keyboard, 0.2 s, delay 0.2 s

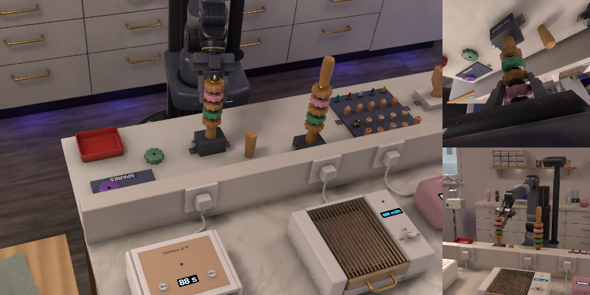R 43 959 1233, 5 77 -64, 100 1 9, 51. Camera 1138, 5 68 73, 100 -7 0

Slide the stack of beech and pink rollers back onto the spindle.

> z21
